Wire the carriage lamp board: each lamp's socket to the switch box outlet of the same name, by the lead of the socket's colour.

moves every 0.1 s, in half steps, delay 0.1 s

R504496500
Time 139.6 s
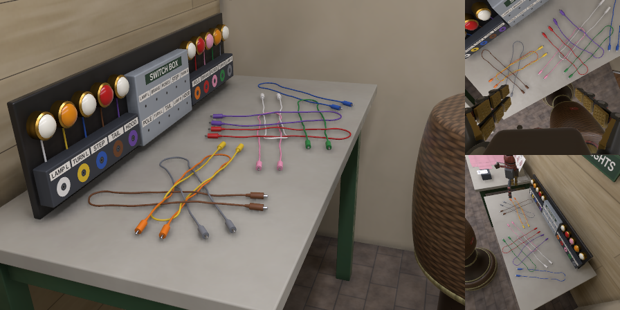C525 R510538527501600500577500564132e600435484

B501498504
B505493515
B511485530
R504498502 B517478545
B522472557
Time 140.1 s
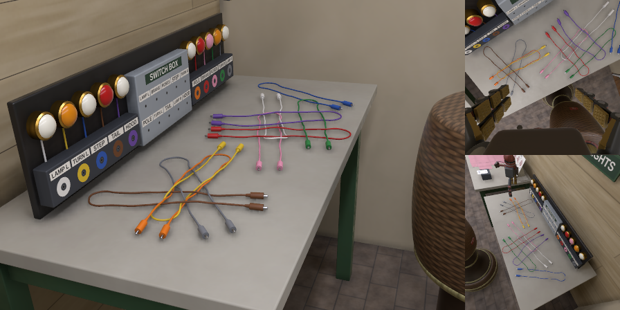C525 R507538524501600500573500568132e600435486

B526467567
B529464574
B530464577
B530464575
B528466570
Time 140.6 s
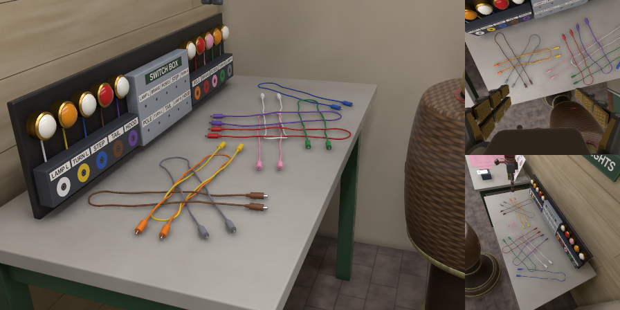C525 R499538513501600500554500584132e598435498

B524469563
B520475553
B515481540
B509488524
hold
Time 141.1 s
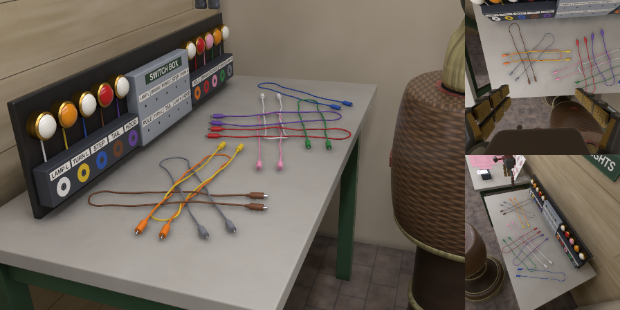C525 R495538502501600500537500593132e595435507

hold
hold
hold
hold
R502498504
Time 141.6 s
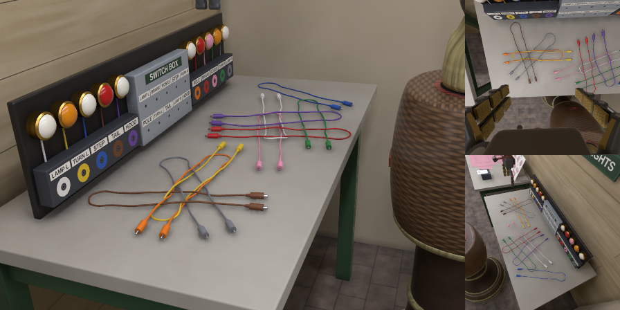C525 R495538502501600500537500593132e595435508

R504504502e492512500
R504518500e492524500
R504532500e492538500
R504542500e490546499
R504552500e488550499
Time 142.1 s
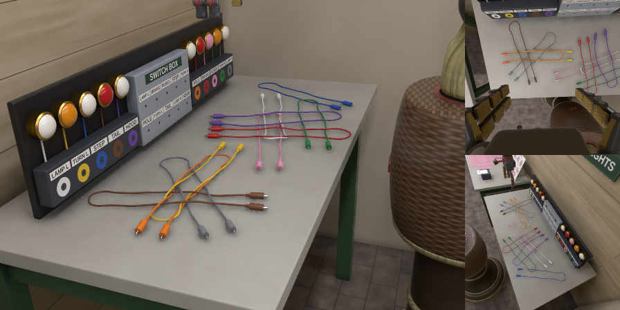C525 R495543502501600500537500593132e595439508

R504548500e490548499
R502542502e492546500
R502536502e492546500
R504540502e492546500
R504540500e492546500
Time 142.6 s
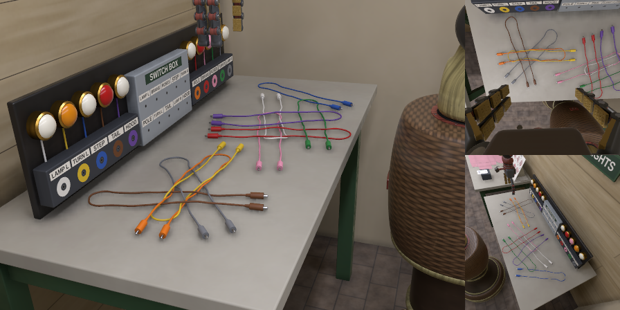C525 R495556502501600500537500593132e594451508

R502540500e492546500
R502538500e492546500
R502540502e492546500
R504540502e492546500
R504538502e492546500
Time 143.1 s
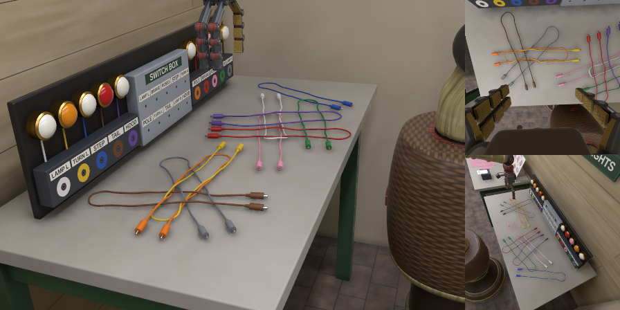C525 R495567502501600500537500593132e594462508

R504538500e492546500
R502534500e492546500
R502528502e494544500
R502514502e494528500
hold
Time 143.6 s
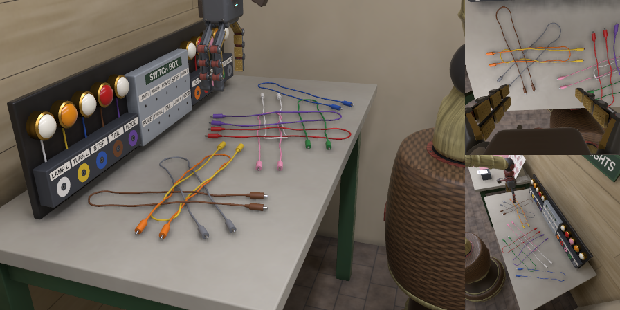C525 R495576502501600500537500593132e594473508

hold
hold
hold
hold
R503506512500510502460
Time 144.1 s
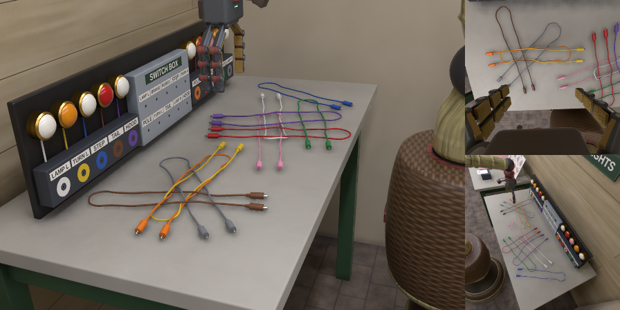C525 R495577502501600500537500593132e595474508

R507518526500524502460
R508538544502542504460
R507552560504556504500
R508564573504568506500
R510572579506574506500
